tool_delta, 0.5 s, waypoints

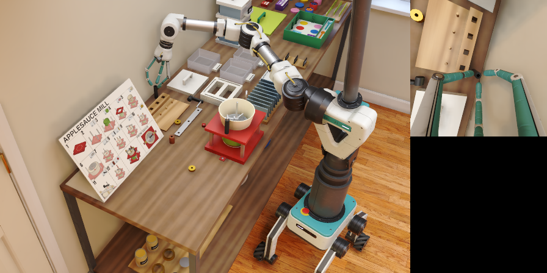R -228 1255 1689, -27 96 -10, -72 -14 68, 29, tips 0 -21 199, 18 10 199, -18 11 199. Base. Camera 2119, 0 69 73, 100 0 0

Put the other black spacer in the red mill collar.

R499498518500500499488t500508500i494497500m504497500 B500500500
